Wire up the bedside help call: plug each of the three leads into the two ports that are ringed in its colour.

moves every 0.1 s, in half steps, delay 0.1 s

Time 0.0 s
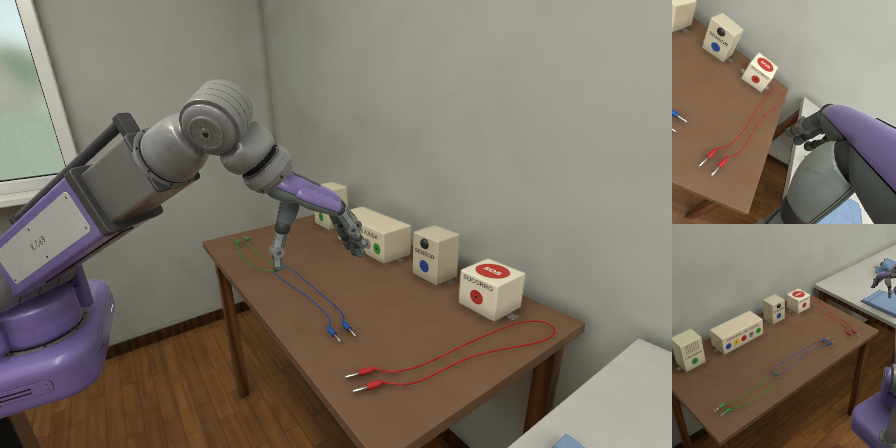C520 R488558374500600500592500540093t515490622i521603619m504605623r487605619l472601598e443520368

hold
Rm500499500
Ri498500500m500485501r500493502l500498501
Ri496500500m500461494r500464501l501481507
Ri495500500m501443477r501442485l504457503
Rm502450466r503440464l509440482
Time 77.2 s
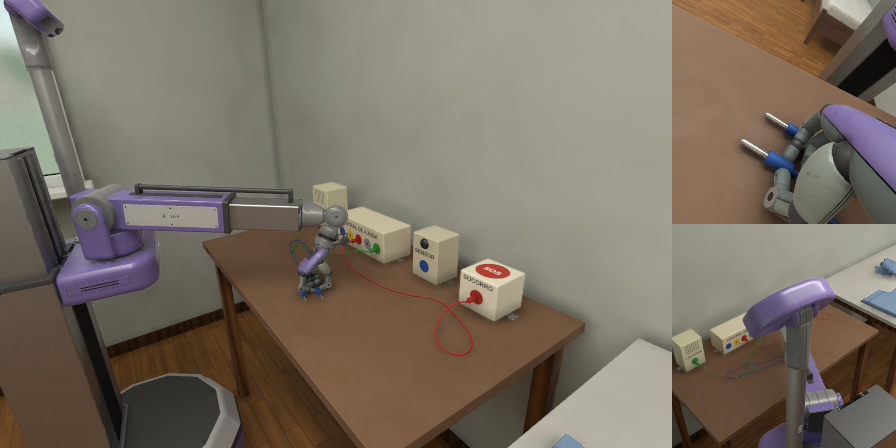C520 R479641485518598490406514469000t518535603i519557602m506535583r491530575l483531566e470586502

R498478500m500499496r500499496l501499496
R498472498m500499496r500499496l501499496
R498472498t502517488m500499496r500499496l500500497
R500480498m500499496r500499496l500500498
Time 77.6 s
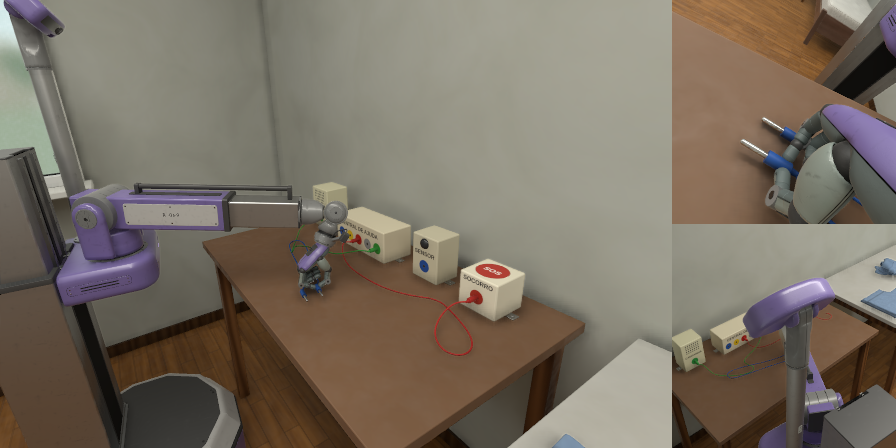C520 R479636485518598490406514469000t518536604i519557603m506533578r491529571l484530560e470582502

R500488500m501499496r500499496l500500498
Rm501499496r500500496
hold
Rm500500497r500500497l500501499
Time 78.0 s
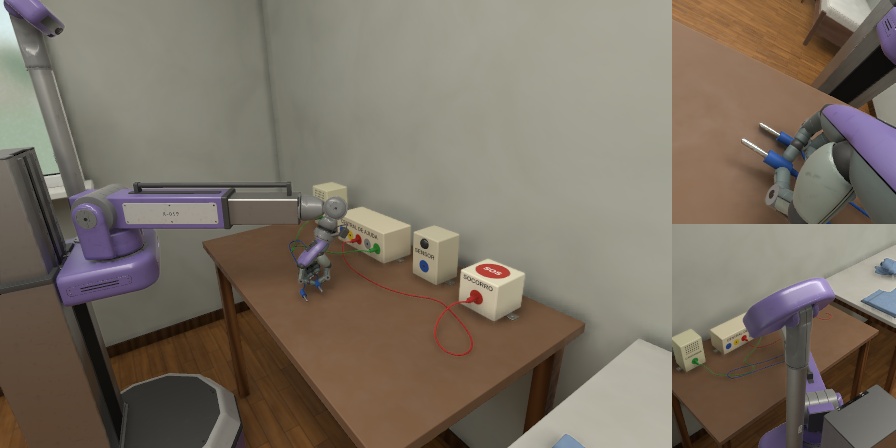C520 R479634485518598490406514469000t518536604i519558603m507532573r492528567l483530558e470581502

hold
R498496500498498500500
R498488502498492500500m500501499r500501497
R498480511498482500500
R497474527498468502500
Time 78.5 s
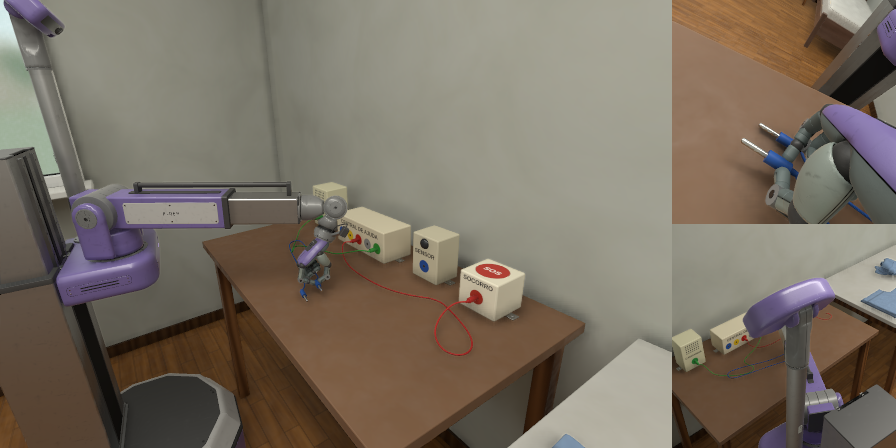C520 R479633485518598490407514465000t518537604i519558603m507532570r492529565l483531556e469579504

R495474546496458503500
R495478564496450503500
R495484576496448503500
R496488582496450503500
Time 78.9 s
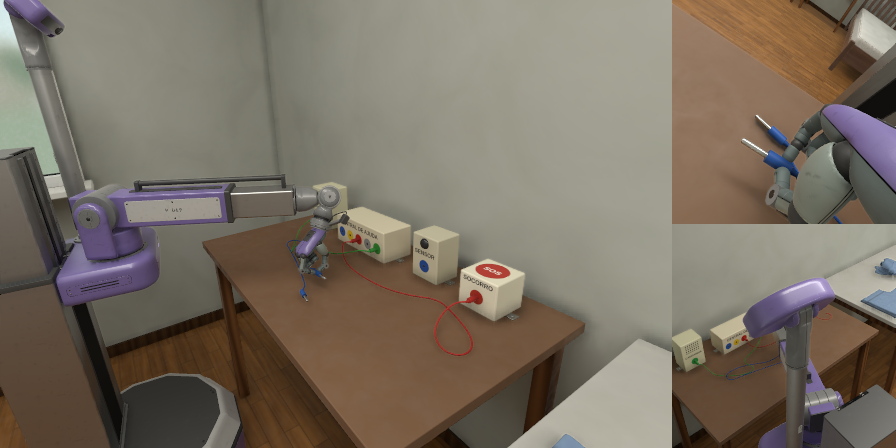C520 R479629496519598493422511439000t518537604i519558603m507533570r492529564l483531556e463576519

R497492586498450502500
R497492588498450502500
R497492588498450502500
R497492588498452502500
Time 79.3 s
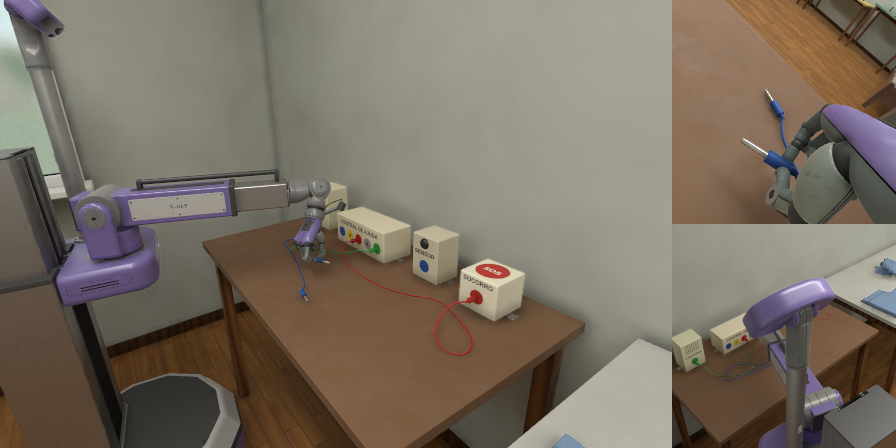C520 R479627514518598498448508415000t518537604i519558603m507533570r492529564l483531556e456576536

R495494589496452503500
R497496586496450503500
R495498587498448500500
R497500584498450500500
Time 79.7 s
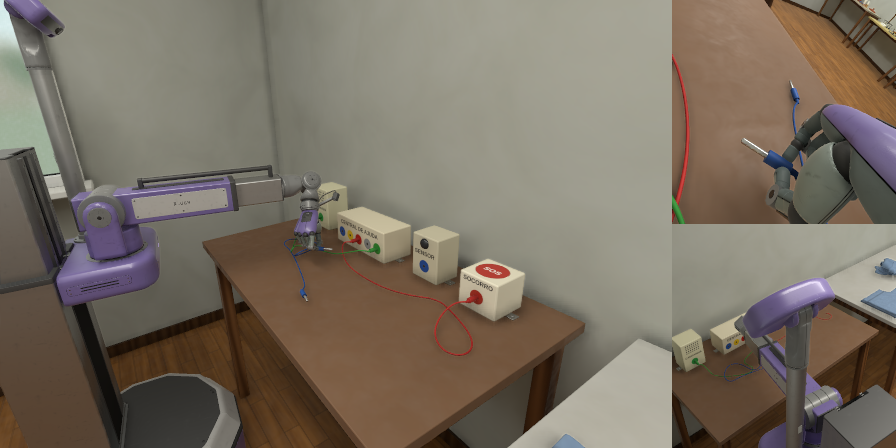C520 R478626532516599501480504402000t518537604i519558603m507533570r492529564l483531556e448576551

R497504584498450500500
R498508582498448500500
R501510577498448500500
R504512571498452500500t501517487i503485490
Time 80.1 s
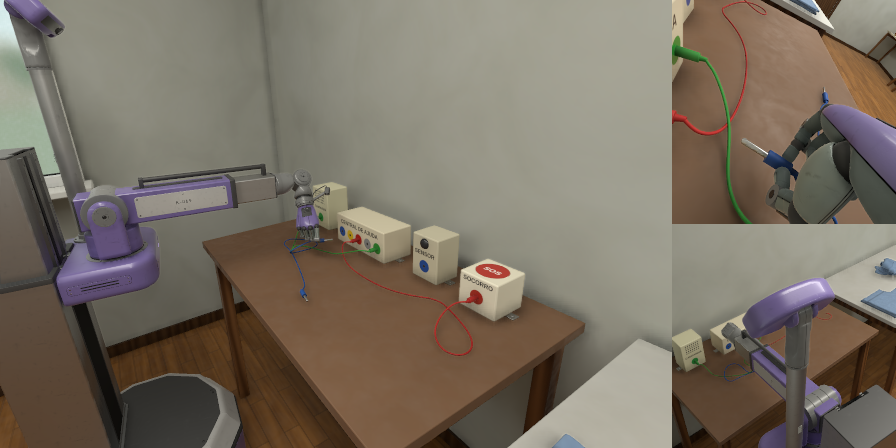C520 R478627549514599504516502401000t518537604i519558603m507533570r492529564l483531556e440577563

R508512562498456498500
R514512550500462498500
R515510536500470498500
R517508523500480500500
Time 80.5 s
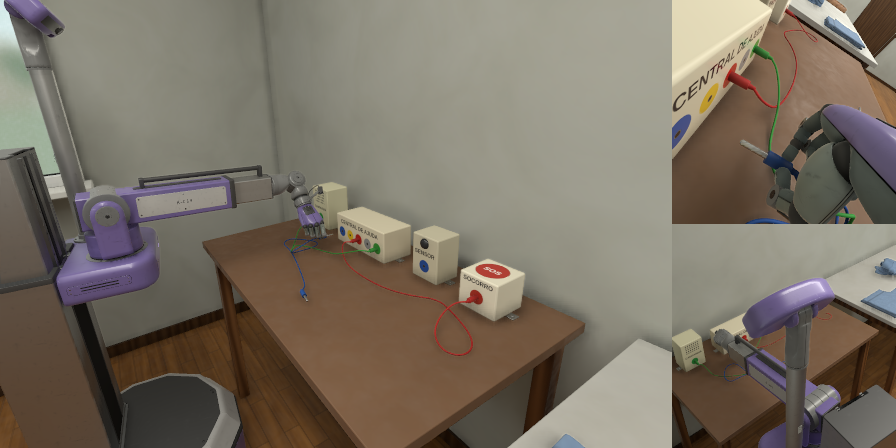C520 R481630562513599506544500410000t517537604i520558603m507533570r492529564l483531556e437580569

R511506512500488500500
R507502505
R502500500502496498500
hold
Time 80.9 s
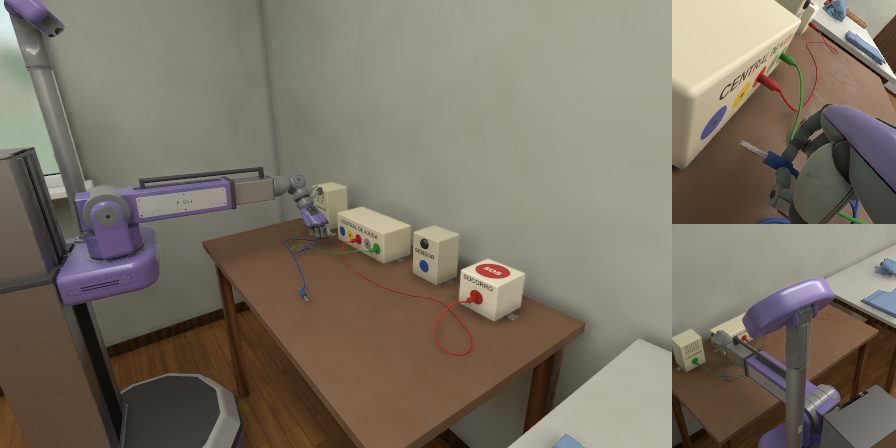C520 R483631564512599507551500414000t517537604i520558603m507533570r492529564l483531556e438581569

R500498498500500500500
hold
hold
hold
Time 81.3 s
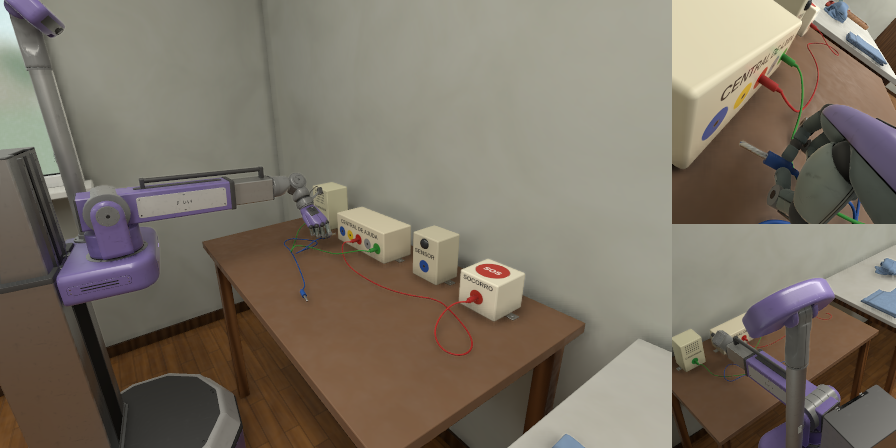C520 R483631564513599507551500414000t517537604i520558603m507533570r492529564l483531556e438581569

hold
hold
R499498496t503517486i503485491
hold
hold
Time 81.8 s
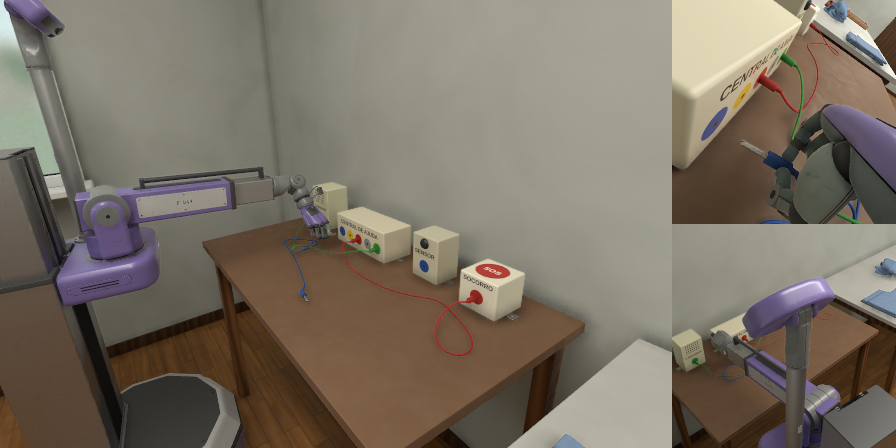C520 R483631564513599507551500414000t518537604i519558604m507533570r492529564l483531556e438581569

hold
R504498501
R509498506
R514496509
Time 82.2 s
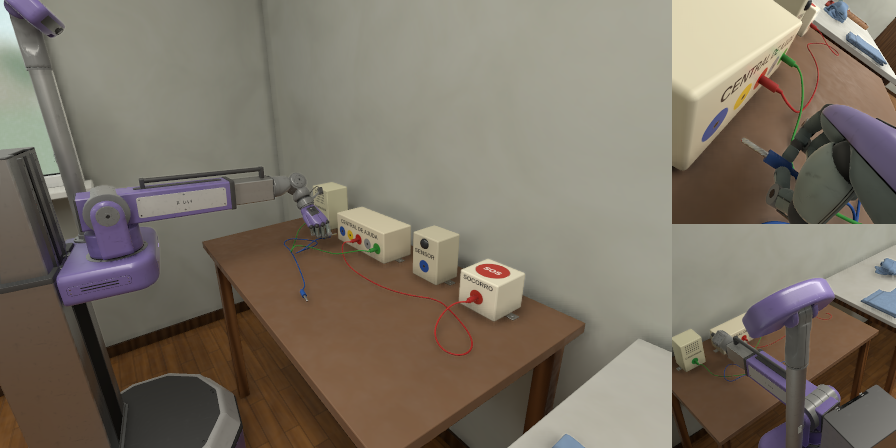C520 R484631565513599507551500414000t518537604i519558604m507533570r492529564l483531556e439581570

R517494513500502502500
R517494513
R516496511
R514498507
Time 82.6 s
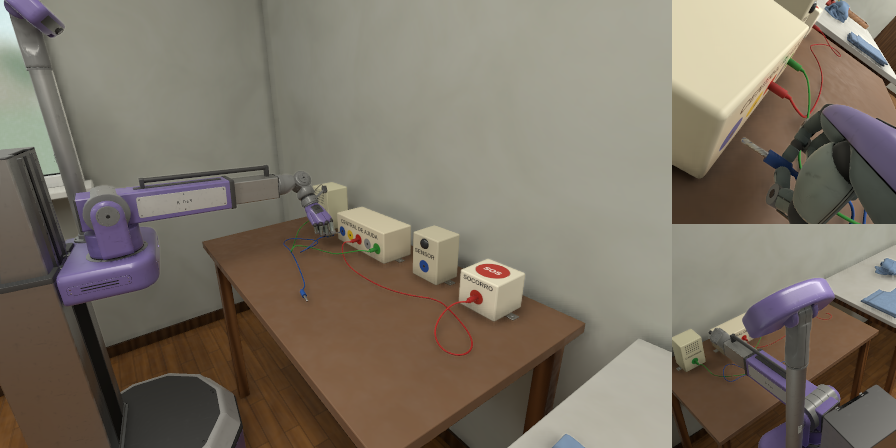C520 R487631567512599507551500414000t518537604i519558604m507533570r492529564l483531556e443580572

R511498506
R511498506
R511498506
R514498507
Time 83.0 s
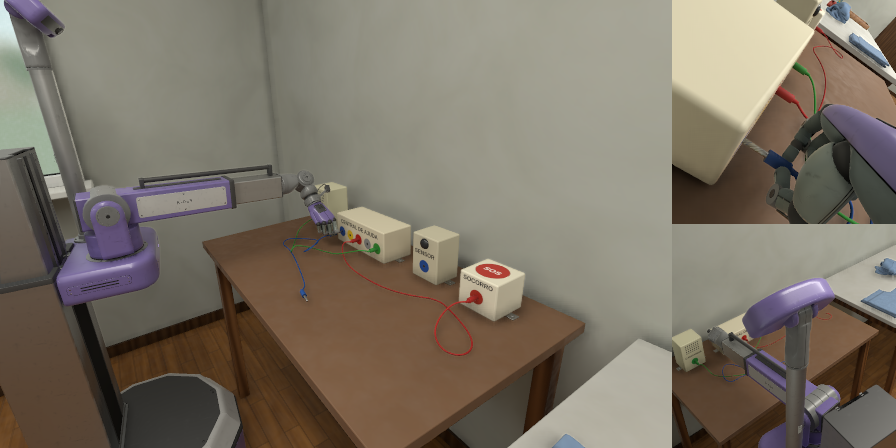C520 R490631569512599507551500414000t518537604i519558604m507533570r492529564l483531556e445580574

R514498507
R514498509
R515500511
R519500514
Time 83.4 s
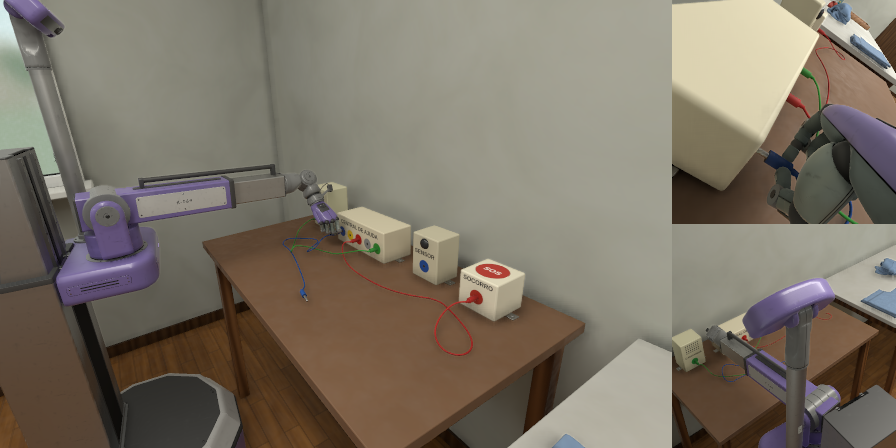C520 R492631571512599507550500414000t518537604i519558604m507533570r492529564l483531556e448580576

R519500513
R519500514500500500500
R522500516t503516489i504482487
R517500513
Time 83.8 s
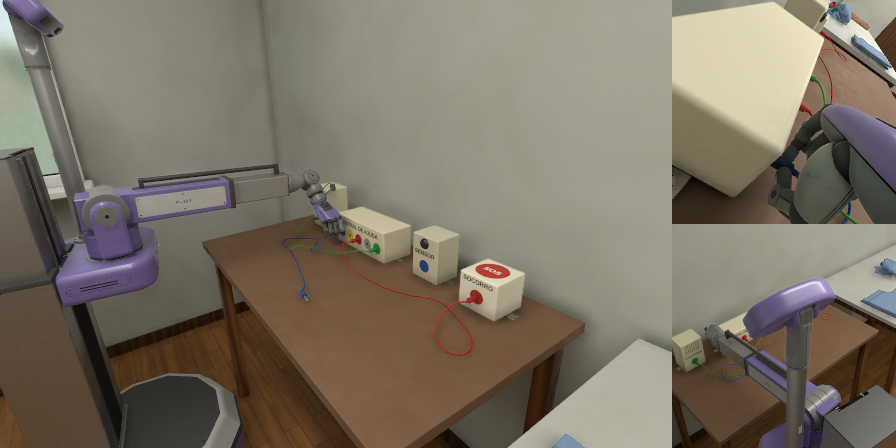C520 R495631572512599507550500413000t517537604i519559604m507533570r492529564l483531556e451580578

R514502509
R510502508
hold
hold
R505502503
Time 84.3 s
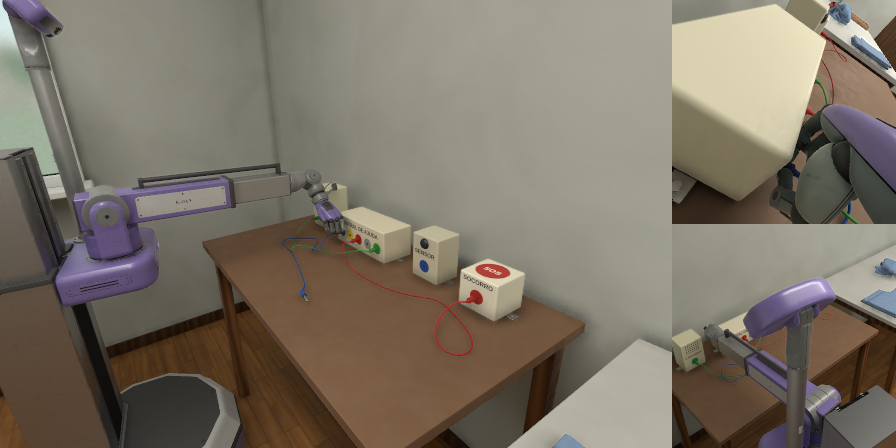C520 R496630573512599507550500413000t515537604i519558604m507533570r492529564l483531556e452580578

R500502500
R498502498
R495500497
hold
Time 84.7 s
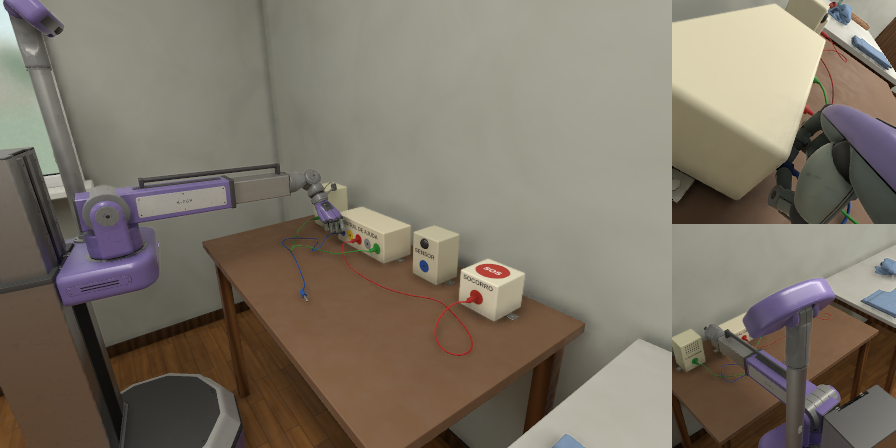C520 R495631572512599507550500413000t517537604i519558604m507533570r492529564l483531556e451580578

hold
R498500498
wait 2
R500500500t501509495i502491495r500500499
Rt499500500i500501500r500500499l501500500
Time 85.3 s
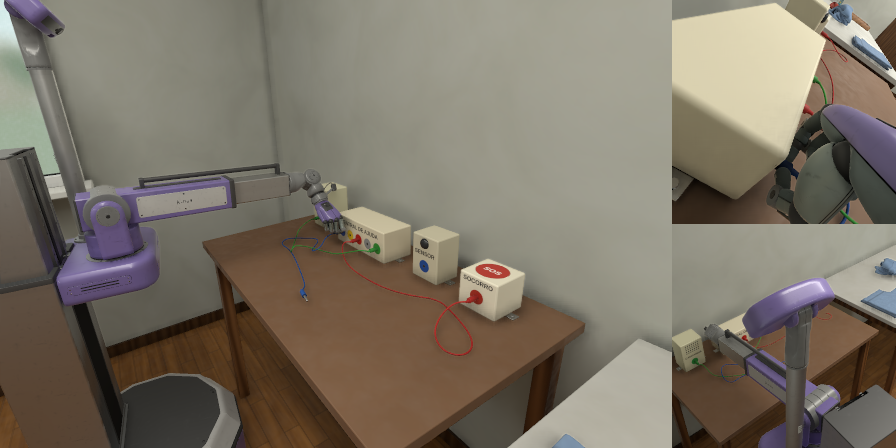C520 R495631572512599507550500414000t517537604i520558604m507533570r492529564l483531556e451580578

Rt500499500r499500500l499500500
Rr499500500l499500500
Rt500499500i500499500r500500499l500500501
Rt500498500i499500500r501500500l501500500
Rt500494501i499504501m500500501l501500501
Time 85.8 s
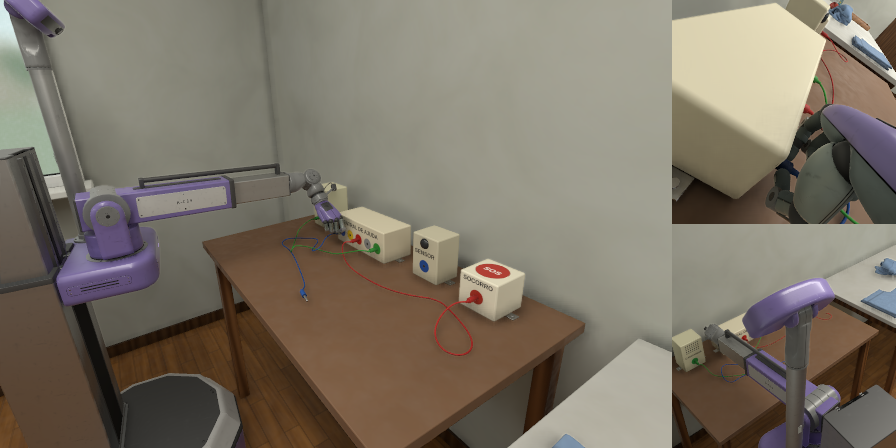C520 R495631572512599507550500414000t517535605i519561604m507533570r492529564l483531556e451580578

Rt500492501i499507501m499501508r500500505l500500507
Rt500495500m499501506r499501510l500499508
Rt500499499i499502500m499502511l500500506
R497494496500502500500m500501507r499502506l500501507
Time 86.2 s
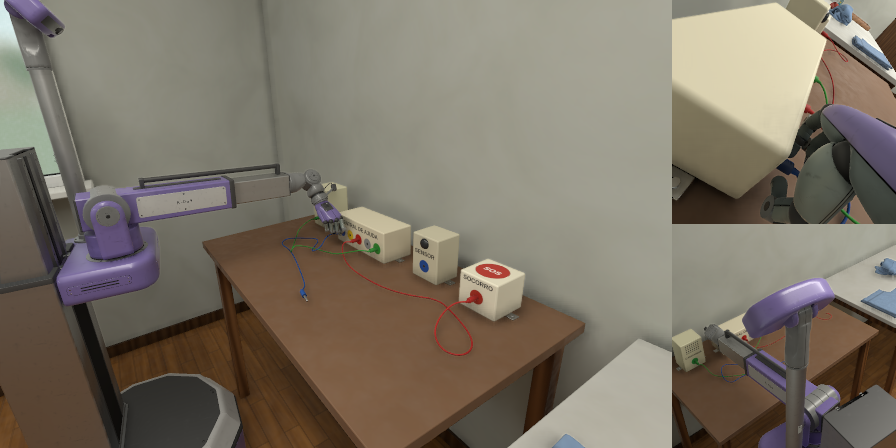C520 R495631572512599507550500414007t517528605i518567605m506534578r492529573l483531563e451580578

R494484493500506500500t500501499i500499500m500501506r500502504l500502507
R489474486502514500500m500501503
R482464473504526501500t500501500m500501503
R476464454504536501500m500501503l500500502
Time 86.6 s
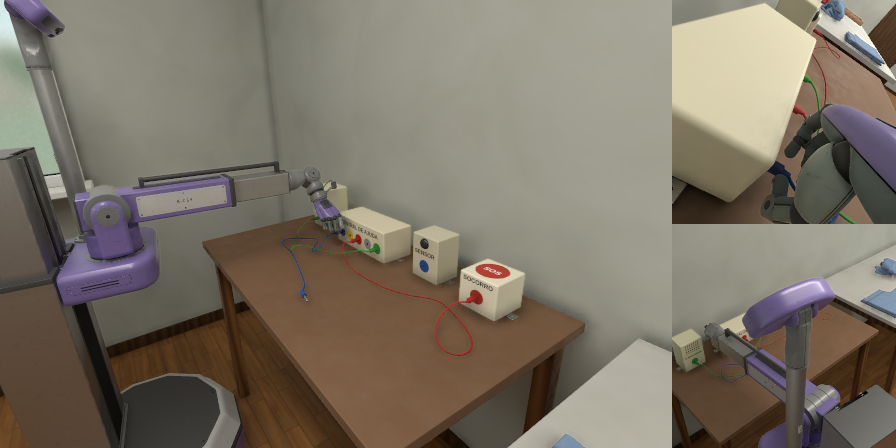C520 R493627570512599507542501409007t517529604i518566605m506535584r491532578l482532569e451576577

R473470436504544499500m500501502
R470482424504548499500m500501502
R469494418504548499500
R470500414502548500500
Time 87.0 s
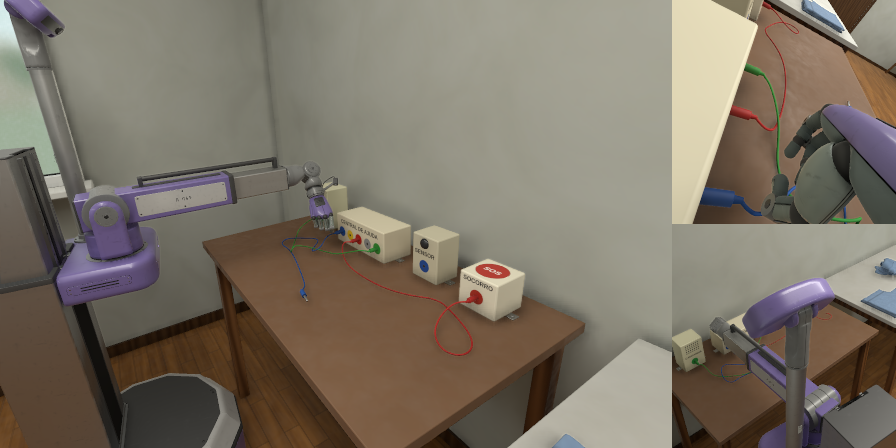C520 R488623556515599506511504401006t517530604i518566605m507536587r492532578l482532570e451573568

R472504412502546500500
R472508412504544497500
R472508410504544497500
R472508410502544498500
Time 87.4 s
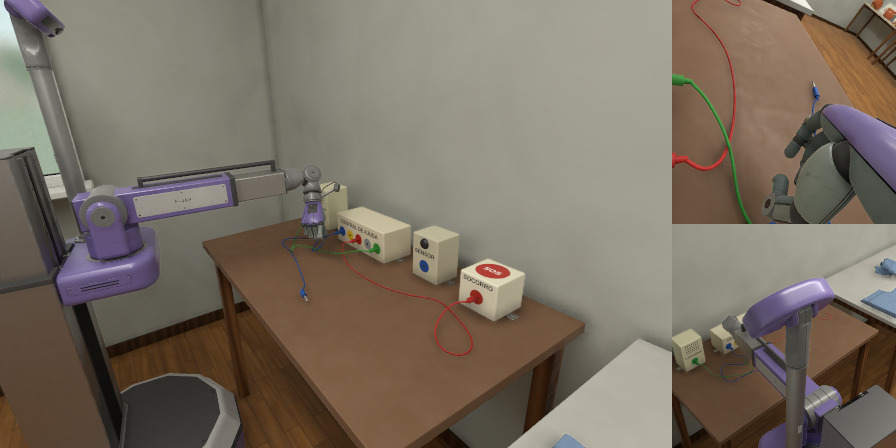C520 R482624539518598503480507402006t517530604i518566605m507536587r492532578l482532570e451573555

R472506412502546498500
R472504414502546498500
R472502414502546498500
R473504416502546498500
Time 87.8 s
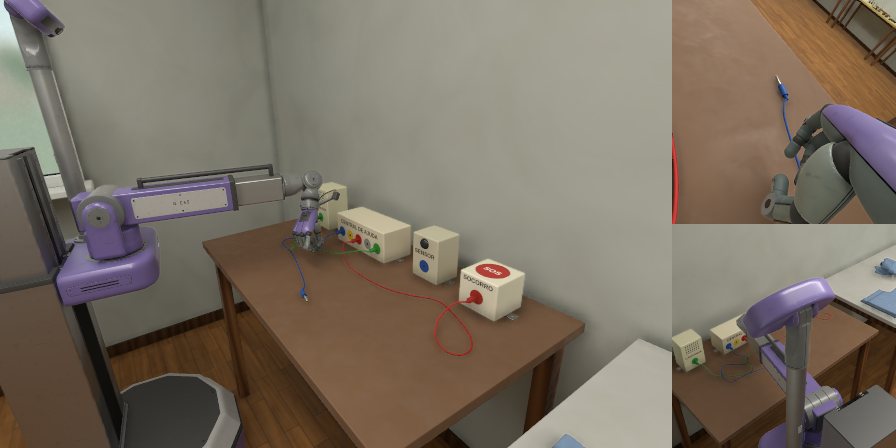C520 R476625521521598499451509414006t517530604i518566605m507536587r492532578l482532570e452574540

R473504416502546498500
R473504418502548500500
R476506423502548500500
R479508427502548500500
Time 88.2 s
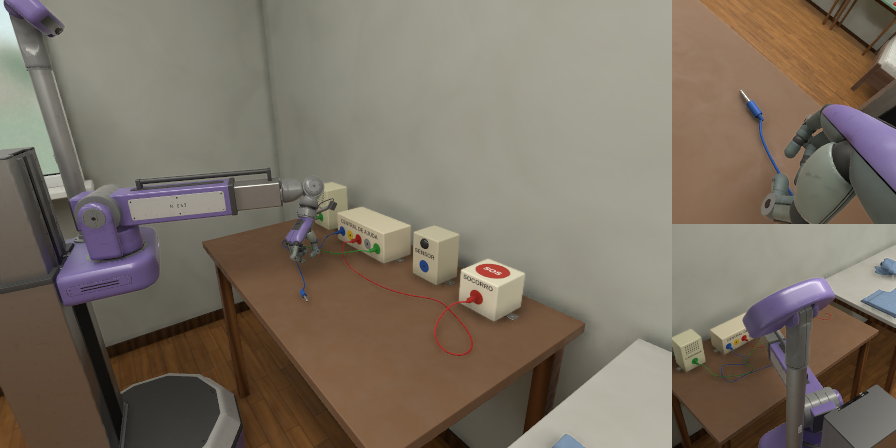C520 R471627505521598493425511435006t517530604i518566605m507536587r492532578l482532570e454575524

R480512433502546500500
R485516444504542499500
R489520457504536499500
R494522469504530501500
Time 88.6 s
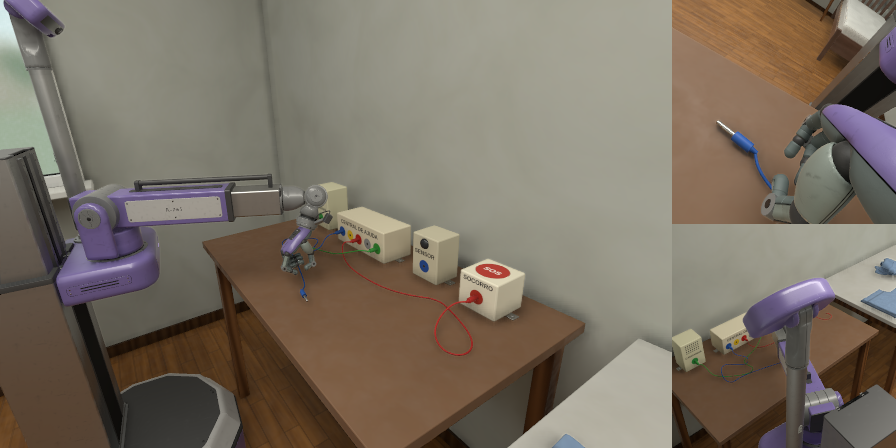C520 R467630493519598490409513460006t517530604i518566605m507536587r492532578l482532570e457577511

R498520480504520501500
R500514488502512500500
R499508494502506500500
R500502498
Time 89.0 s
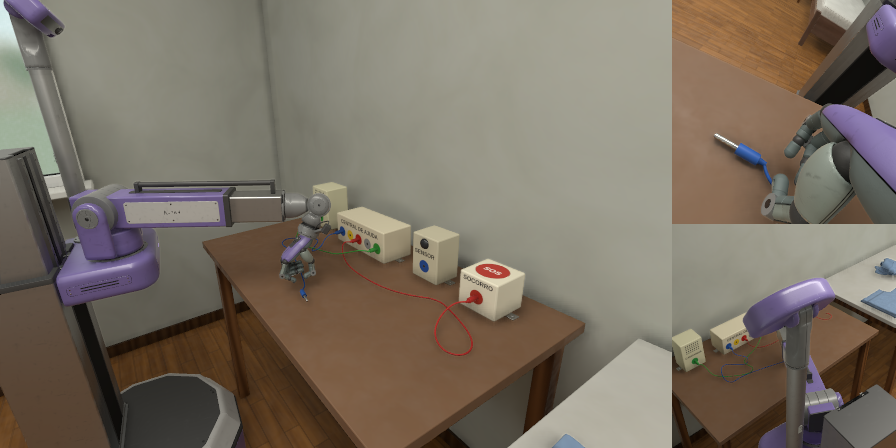C520 R467633490517598490405514470006t517530604i518566605m507536587r492532578l482532570e458580506

R500500500500502500500
hold
hold
hold
R502502489500498500500
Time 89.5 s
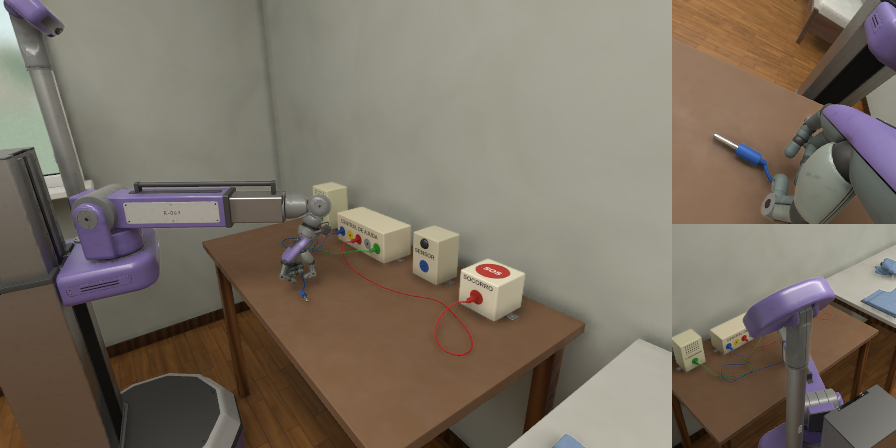C520 R467633490517598490405514471006t517530604i518566605m507536587r492532578l482532570e459580506

R504508481500496500500
R505516473500496498500
R505520473500496498500
R505522476
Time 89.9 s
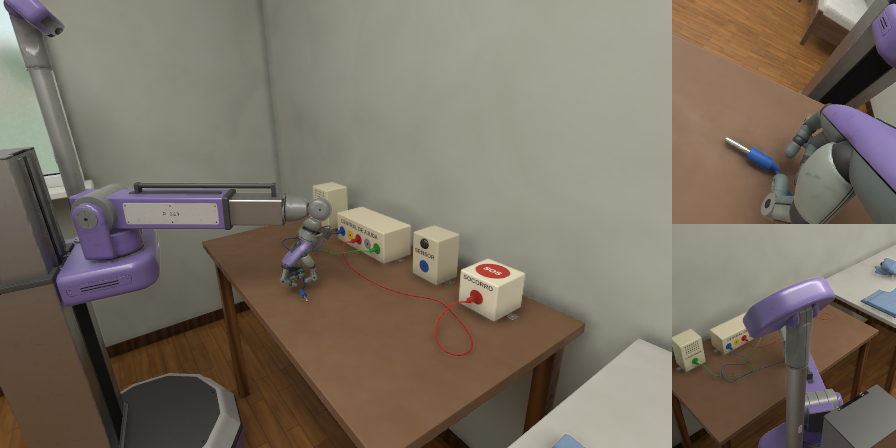C520 R468636485518598490406514469006t517530604i518566605m507536587r492532578l482532570e459582503

R505520483498498500500t500501500i500498500
R504516487t500505500i501495499
R501512494i501495499
Ri501495499
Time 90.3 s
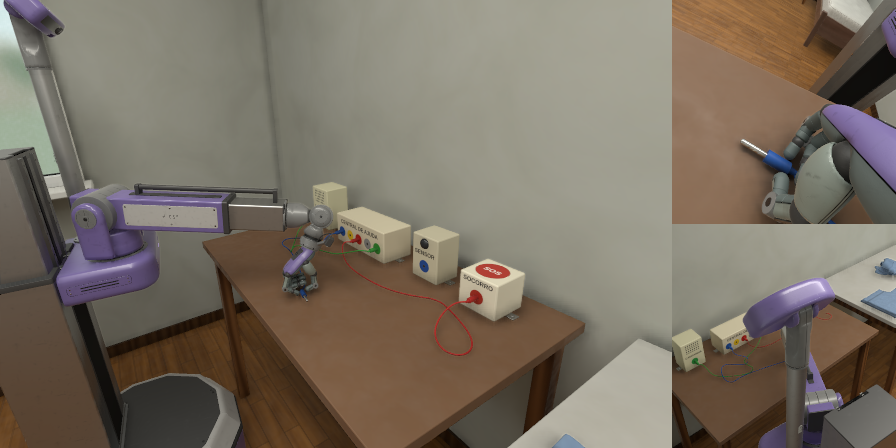C520 R469640483518598489406514468001t517533604i519562605m507536587r492532578l482532570e460585501

Ri500495499
Rt500497500i499500500
Rt501504497i501494497m500500498r500499498l500500499
R500500498t501512493i502489493m500498496r500499496l501499497
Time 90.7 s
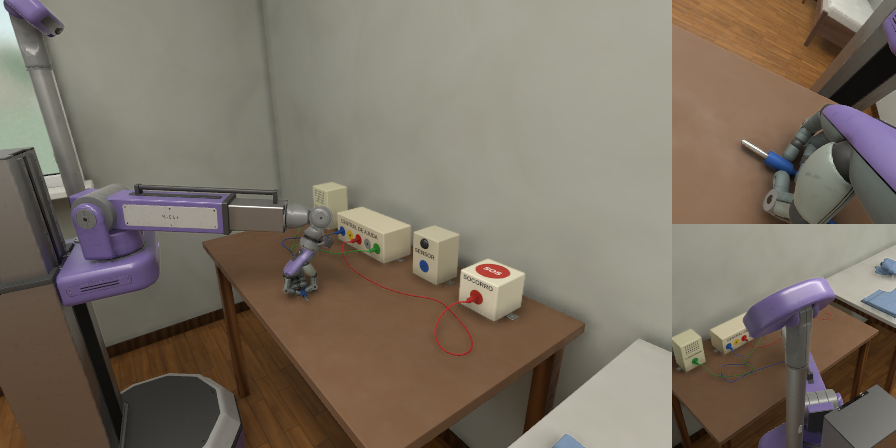C520 R469640483518598489406514468000t518533604i519559604m507536587r492531578l482532570e460586501

Rt502517490i504485489m500498496l502499496
R500496498i503486490m500498496r500499496l502500496
R498488500t502517490i504484489m500498496r500499496l502500496
R498478500m500498496r500499496l501499496
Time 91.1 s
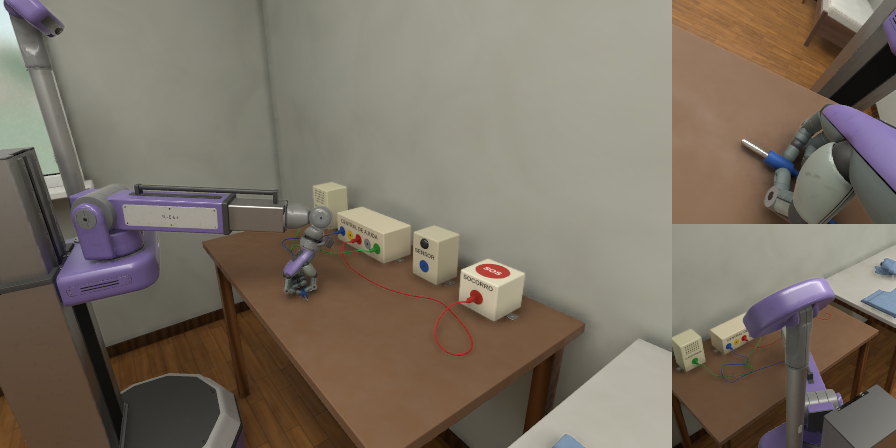C520 R469640483518598489406514468000t518536604i519557602m507533581r492530573l483531564e460585501

R500470500m500499496r500499496l501499496
R500474500t502517488i503485490m500499496r500499496l500499496
R500480500m500499496r500499496
Rm500499496r500499496l500500498
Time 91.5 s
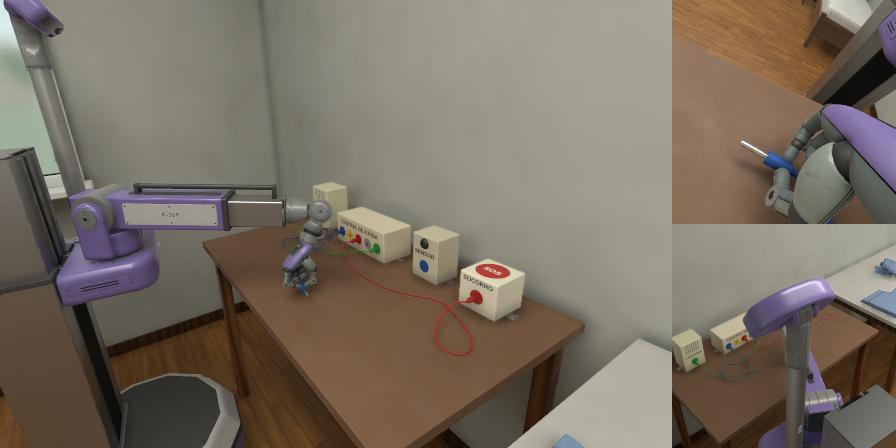C520 R469635483518598489406514468000t518536605i520557603m507532576r492529569l483530559e460581501

Rm500500496r500500496
hold
Rt502517487m500500497r500500497l500501499
R498498498
R500494498500496500500
R502486500500492500500i503485490m500501498r500500497
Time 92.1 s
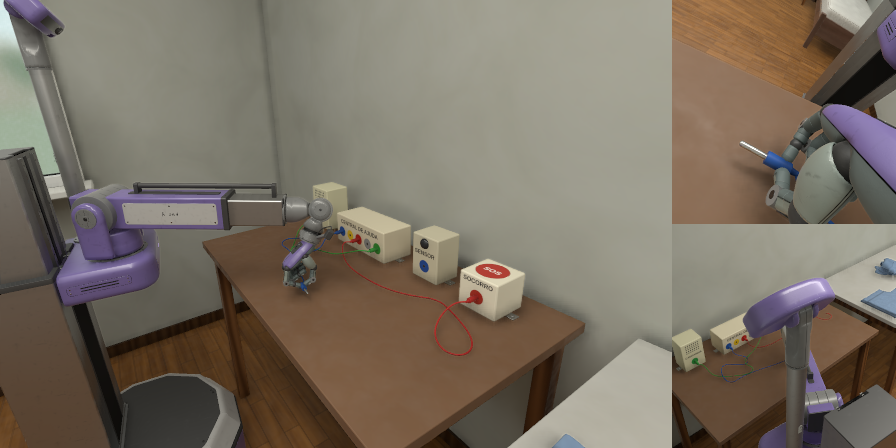C520 R469634483518598489406514468000t518536605i520557603m507532571r492528565l483531557e460580501

R512480500498480500500
R526474497498468502500
R544474497496456503500
R565480497496448503500
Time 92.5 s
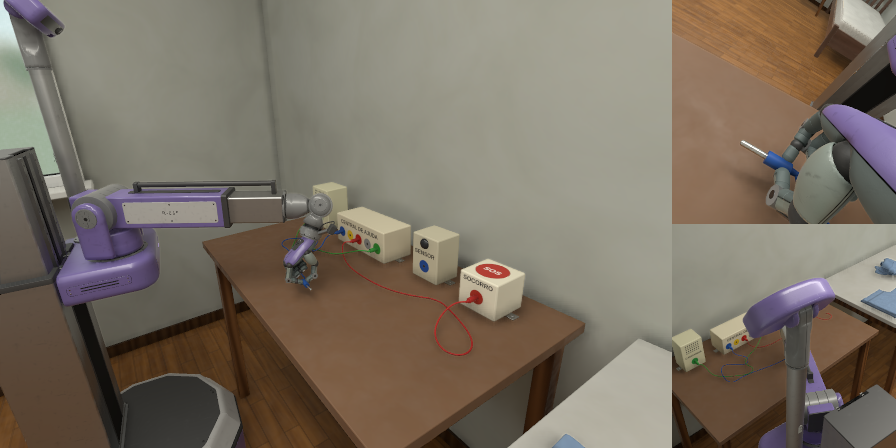C520 R473630482518598492413512453000t518536605i519557603m507532569r492528564l483531556e461577503

R579486496496442501500
R585488495496444501500
R587488497496446501500
R589488498496446501500
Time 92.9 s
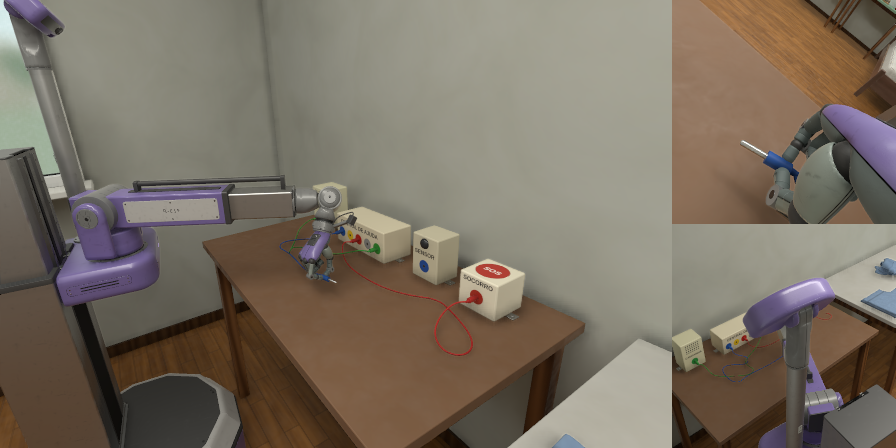C520 R488628482519598497437509423000t518536605i519557603m507532569r492528564l483531556e470576507

R589490498496444499500
R589492496496444499500
R587494497496444499500
R585496497496444499500
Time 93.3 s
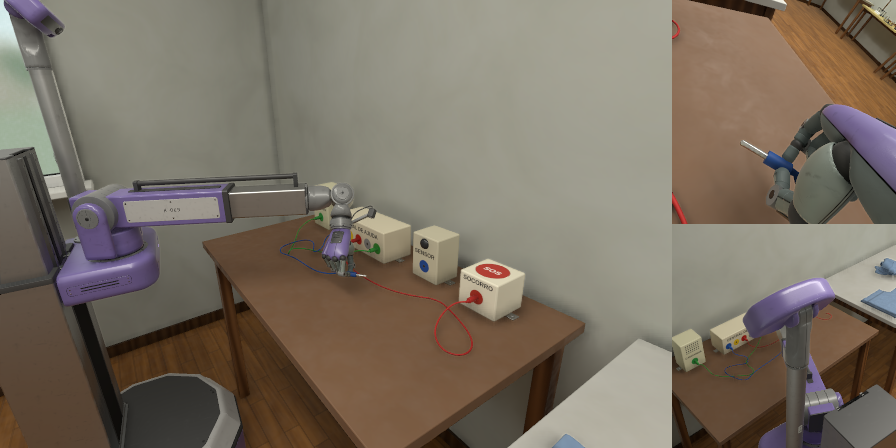C520 R507626481518598501470507405000t518536605i519557603m507532569r492528564l483531556e478575507

R583500498495444497500
R581504498495444497500
R577508499497444496500
R574512501497446496500t502517486i503485491
